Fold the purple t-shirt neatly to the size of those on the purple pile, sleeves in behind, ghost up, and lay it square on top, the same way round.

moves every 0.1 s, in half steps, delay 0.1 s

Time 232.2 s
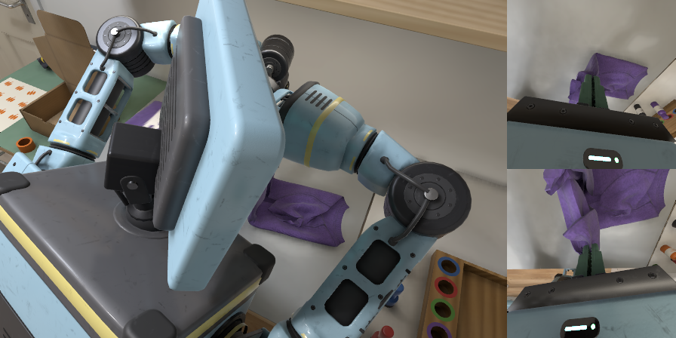C547 R504640371500600500596500474003e560590319 L513640403500600500597500474002e437588417

R476500523500492500500e475496521 L464500527500492500500 B499497478
R476500523500492500500 L466500526501492502500 B499497479
R476500519501492502500 L469498522501492502500 B499498480
R478500518501492502500 L469498519500492500500 B499498481
R478500520500494500500 L470500521498492501500 B499498482
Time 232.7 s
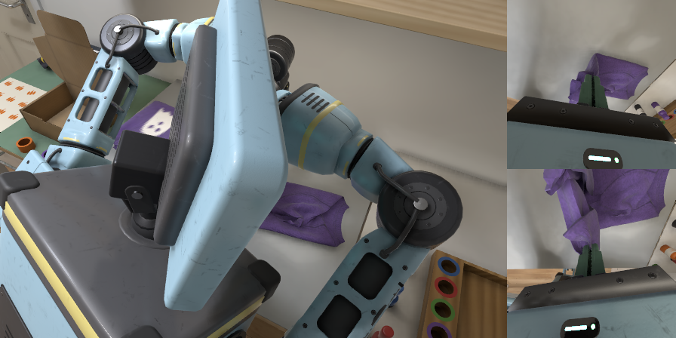C547 R504640371500600500597500474003e556590315 L513640403500600501596500473002e438589420

R481500516500494500500 L474500519500494500500 B499498484
R483500515500494500500 L477502516500494500500 B499498485
R484500512500494500500 L478500515500494500500 B499498487
R486500512500496500500 L480500514500496500500 B499499488
R489500510500496500500 L483500511500496500500 B500499490
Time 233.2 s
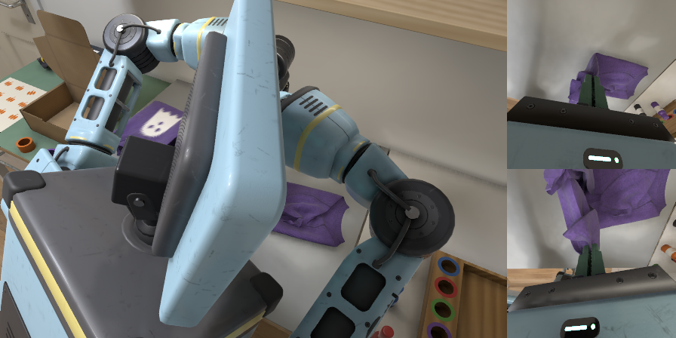C547 R504640371500600500596500474003e553591312 L513640403500600500596500474002e438590423

R491500509500496500500 L487500509 B500499492
R495500507 L493500508500498500500 B500499494
R495500504 L495500504500498500500 B500499496
L496498502 B500500498
hold
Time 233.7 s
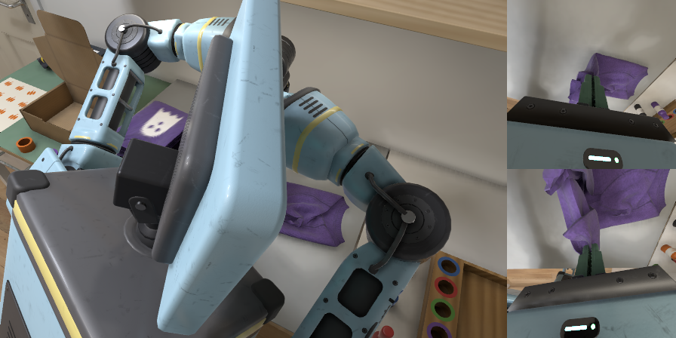C547 R504640371500600500596500473003e552592311 L513640403500600500596500473002e439590424

R500500500500498500500 L498500501
R500500500
hold
hold
hold
R512498497 L513500496
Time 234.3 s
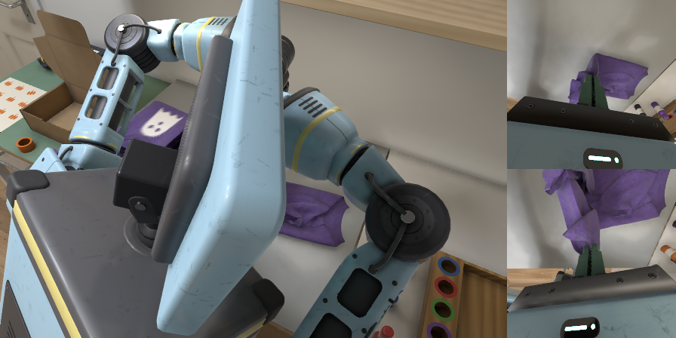C547 R504640371500600500597500474003e552592311 L512640403500600500596500474002e438590424

R525498492500502500500 L527500491
R537498489 L539500488
R543498488 L543500488
R547502488 L545502487
R551506486 L549506487
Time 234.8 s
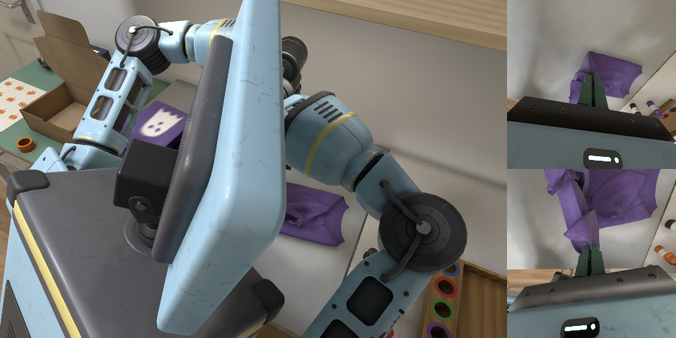C547 R511640369500600500596500473003e556592307 L520640401500600500596500474002e446590421

R553510485 L555512484
R555514484 L556518483
R555522484e529510468 L555522484
R553528485 L552526488
R551530486 L549530487
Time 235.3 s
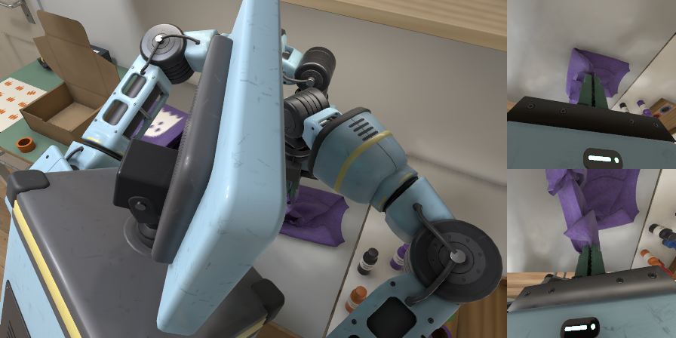C547 R525643364499600500596501473003e565596299 L534643397500600500596500474002e459592416

R549532487 L549534487
R547534488 L547536488
R544534490 L545536487
R539536490 L541534489
R537536489 L539534490
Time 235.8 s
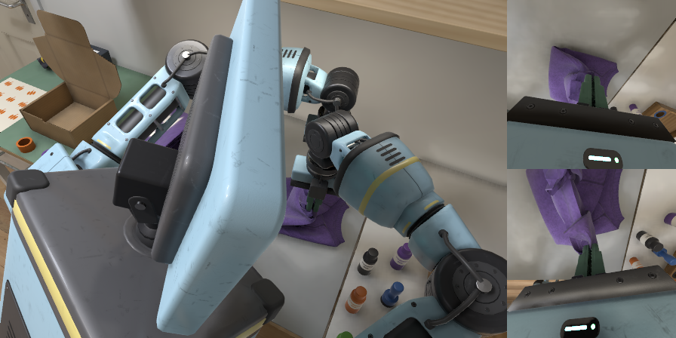C547 R538652361499600500596501473003e572602292 L547653393500600500596500474002e472598410

R535534490 L536532491
R531532491 L533532490
R530530492 L528532493
R525528492e509512487 L523530493
R520526495e507508488 L520526495
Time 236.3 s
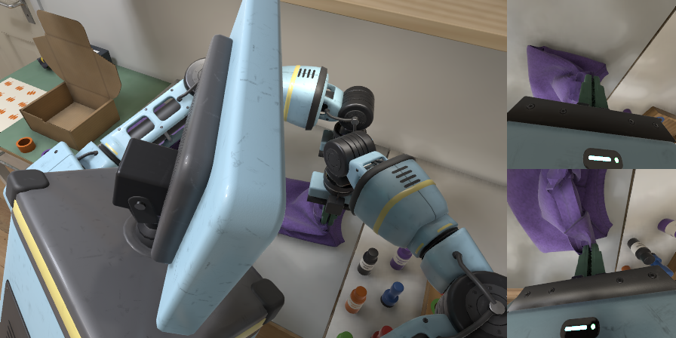C547 R547661358499600500596501473003e576608287 L556661391500600500596500473002e480604404

R514522497 L515522495
R508514498 L508514498
R504504498
L500500500
L500500500500502500500
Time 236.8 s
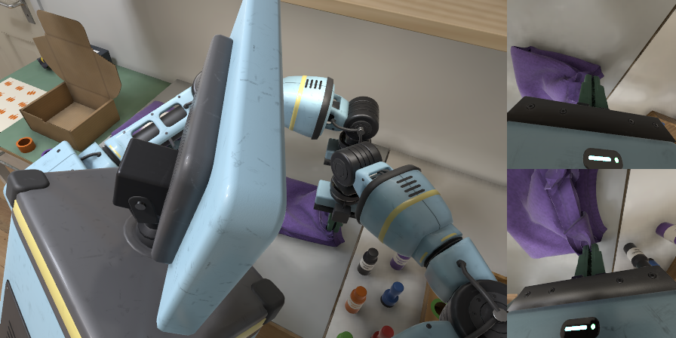C547 R551666357500600500596500473003e577610285 L559666390500600500596500474002e483607402

hold
hold
hold
R500510500 L502508499
R502520499 L504518498
R504528500 L504526498
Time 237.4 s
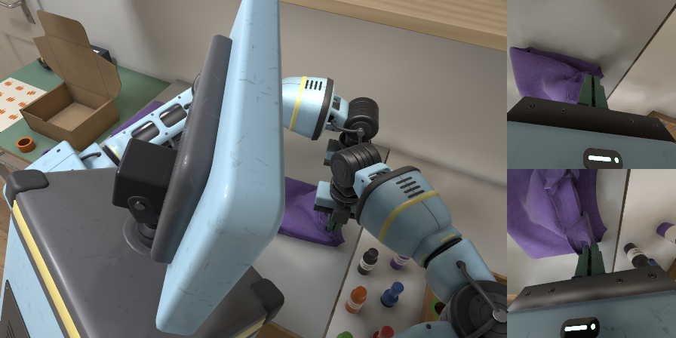C547 R551667357500600500596500473003e577610285 L560667390500600500596500473002e484608402

R504530500 L504530498
R502532499 L504532498
R502530499 L502532499
R502526499 L501528502
R500522500 L500522500
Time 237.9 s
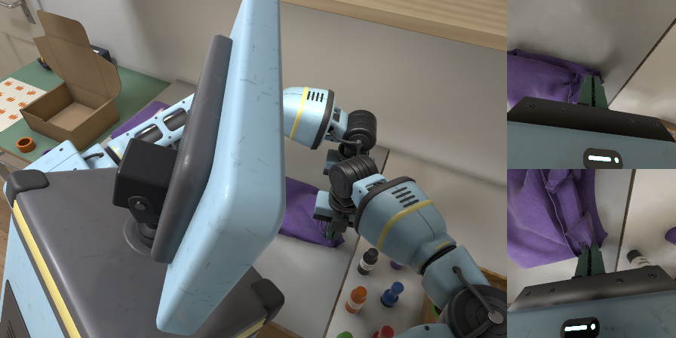C547 R552675357500600500596500473003e578615286 L560675389500600500596500473002e485612402

L500512500
R500504500
hold
hold
R504502498500500500510 L503502501500500500510
R507502496500500500516 L506502499500500500517
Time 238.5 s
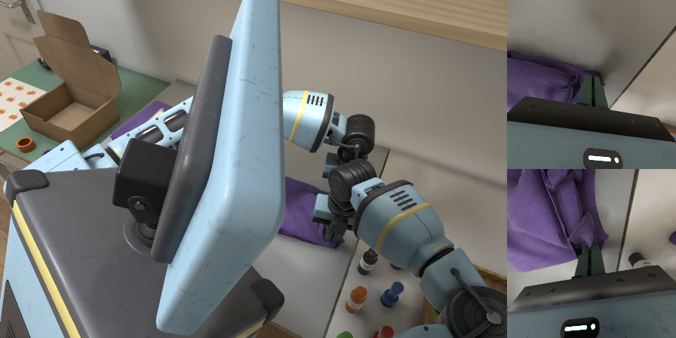C547 R552677357500600500596500473003e578616286 L561678390500600500596500473003e485613402

R510502497 L510500497
R508500498500500500508 L510498497500500500507
R508500498 L510500497
R508500498e500494496 L509500496
R512498497 L512498497
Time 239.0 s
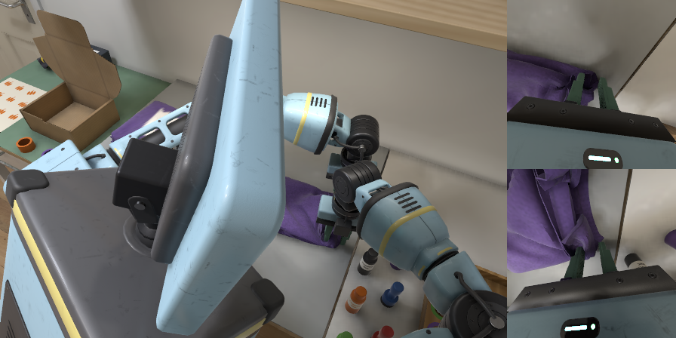C547 R554677357500600500596500473027e579616284 L563678389500600500596500473026e487614400

R513496496 L512496497
R513496496 L513496496
R514494497 L513494496
R510484497 L510484497
R506472499 L506470499
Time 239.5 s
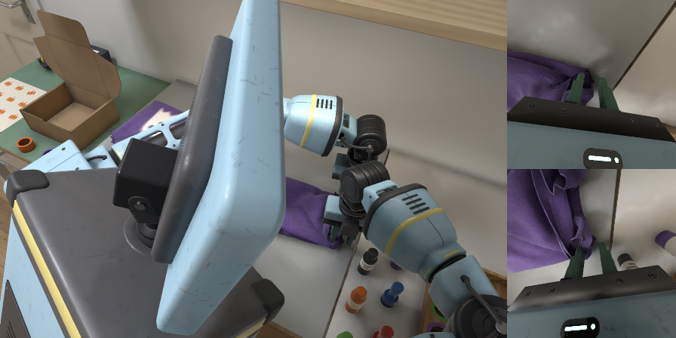C547 R558676356500600500596500473027e579615282 L566676388500600500596500473026e490615396

R500460500 L501458502
R495454503 L494454501
R488456503 L488458503
R485466505 L485466505
R490480503 L488480503
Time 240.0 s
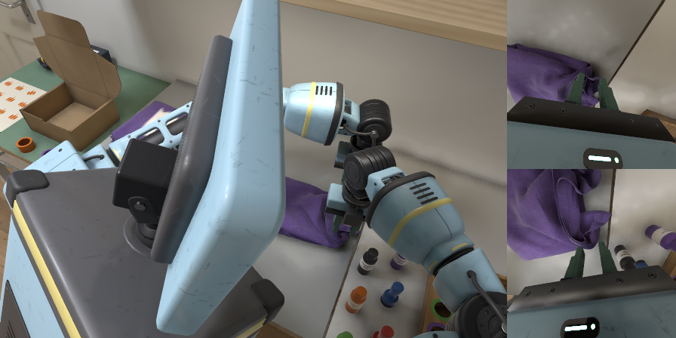C547 R556665356500600500596500473027e579611282 L565666388500600500596500473026e489610395

hold
R500500500
R500500500
Re497490499
R496500500500500500503 L496498502500500500503e496490500
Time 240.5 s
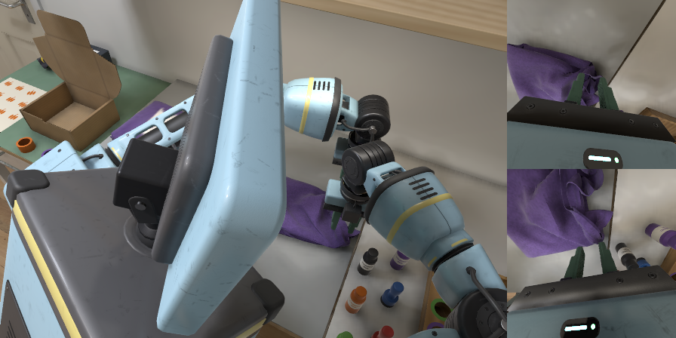C547 R555663356500600500596500473027e578610283 L564664389500600500596500473026e487609397

R485496505 L487494504
R473492509500500500503 L473492509500500500504
R459492511 L457494512
R447494515500500500505 L447494515500500500505
R437496517 L436496516
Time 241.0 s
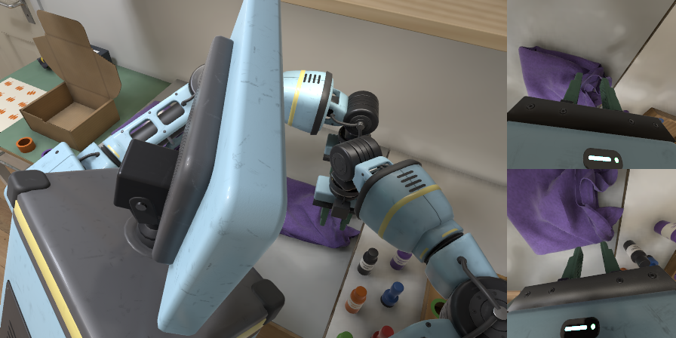C547 R548662358500600500596500473038e576608286 L557663391500600500596500473038e482605402

R430502521500500500505 L428502517500500500505
R422508523 L421508521
R417514525500500500504e468494553 L418514523498500501504
R418516524e467496552 L418516520
R423518524500500500503e466502553 L422520518
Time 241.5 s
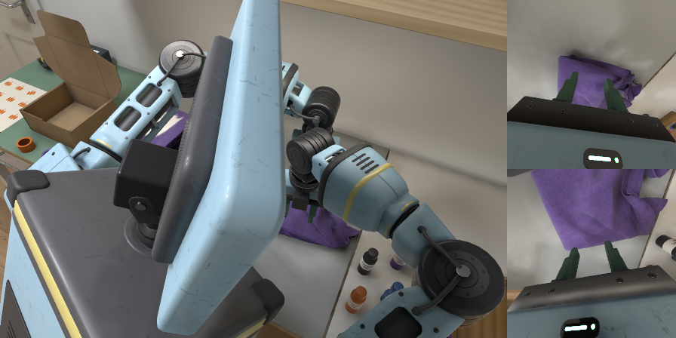C547 R528664364500600500596500473047e570606298 L537665396501600500596499473047e465600416

R433520522e467506547 L432520516
R448516517e471500536 L446516513
R473508509e487500515 L472508507
L492502502501500502503
hold
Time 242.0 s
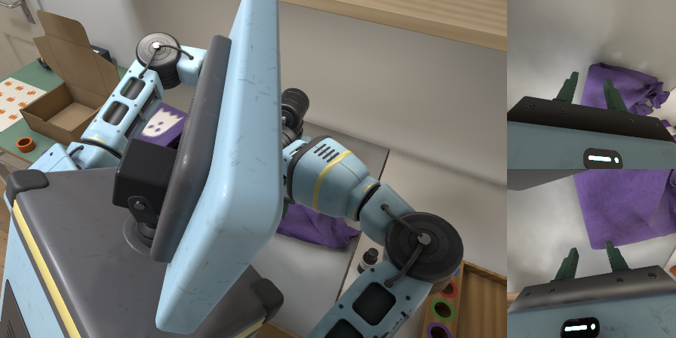C547 R515667369500600500596500473050e562606309 L523668399501600500596499473047e451600424

hold
hold
hold
hold
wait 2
R505504497500500500503 L505502497
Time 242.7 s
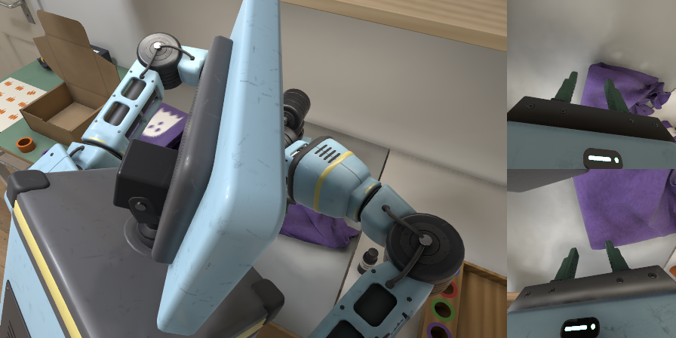C547 R515667369500600500596500473050e562607309 L523668399500600500596500473050e452600424

R512506497500500500506 L512506497500500500505
R518510496 L515510495
R520514495500500500504 L514514493500500500504
R518520496 L513518494
R514524497500500500503 L511522495500500500504
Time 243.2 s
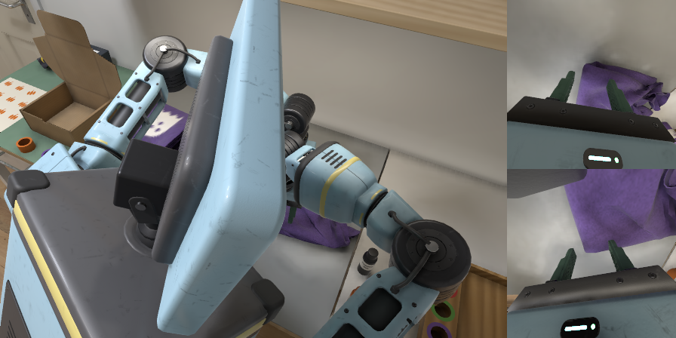C547 R519670368500600500596500473060e564608307 L526671398500600500596500473059e455602423

R510528497 L509528496
R508528498500500500503 L507532496
R504528500 L504528498
R502524499 L502524499
R500514500 L500514500
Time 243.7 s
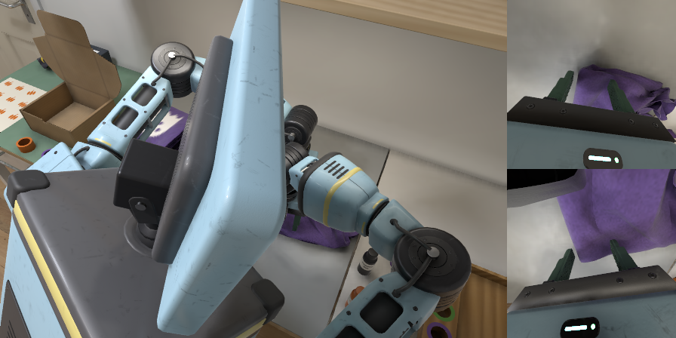C547 R521677367500600500596500473066e566612306 L528678397500600500596500473063e458605423

L500506500500500500503
hold
hold
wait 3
R498502501501500502495 L498502501500498500494
R496502500501500502490 L496502502500498500489
